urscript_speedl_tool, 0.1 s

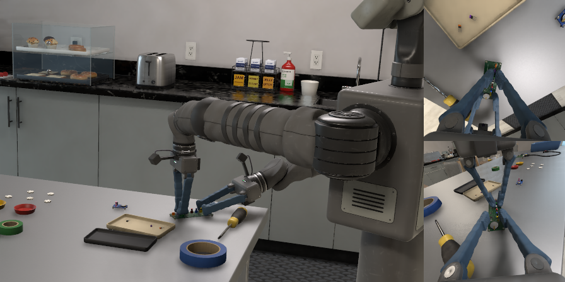R 8 590 1724, -86 32 -39, -42 0 91, 24. L -57 593 1704, 0 100 0, -40 0 91, 3. Camera 615, 1 22 97, 100 -5 0

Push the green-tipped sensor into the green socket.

speedl(in_tool([0.000, 0.000, 0.000, 0.00, 0.00, 0.00]), a=5) # right
rq_move(206) # right
speedl(in_tool([0.000, 0.000, -0.020, 0.00, 0.00, 0.00]), a=5) # left
rq_move(239) # left
